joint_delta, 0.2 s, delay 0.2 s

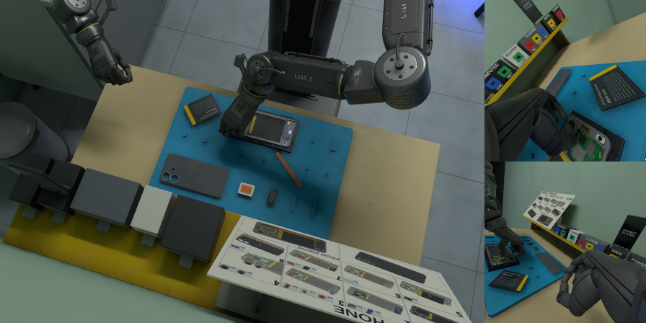R joints 115 97 -124 113 130 -40 -28, 430 -321 142, 1 50 -87, 87 43 25, 0, tips 15 33 90, 17 42 91, 6 37 57, -8 35 51, -18 34 46. L joints 92 15 -114 114 39 -63 93, 440 -66 38, 3 -2 -100, -89 45 -3, 4, tips 15 -27 90, 15 -51 92, 6 -37 62, -8 -34 55, -18 -33 50. Torso joints 767. Base. Camera 855 113 1068, -30 -12 -95, -28 96 -3

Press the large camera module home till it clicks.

Rt500502499i500498499m500500500r500500500l500500500 L487500494498472498511496t500496500i501508500m500500500r500500499l500500500 B500500500
